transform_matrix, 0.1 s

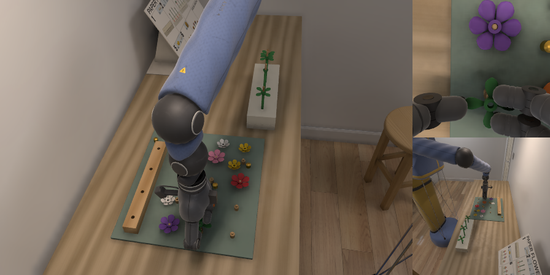R 661 176 42, -1 0 -100, 21 -98 0, 23, tips 0 -25 158, 15 21 160, -15 21 160. Base. Camera 427 575 817, 31 -63 -71, -92 -38 -6
matrix: 0.978 0.209 -0.008 0.661 0.209 -0.978 0.000 0.176 -0.008 -0.002 -1.000 0.042; gripper: 0.023; thumb: 0.000 -0.025 0.158; index: 0.015 0.021 0.160; middle: -0.015 0.021 0.160
base: 0.000 0.000 0.000

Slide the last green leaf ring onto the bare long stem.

matrix: 0.978 0.209 -0.009 0.661 0.209 -0.978 -0.001 0.177 -0.009 -0.001 -1.000 0.042; gripper: 0.020; thumb: 0.000 -0.024 0.157; index: 0.015 0.019 0.159; middle: -0.015 0.019 0.159
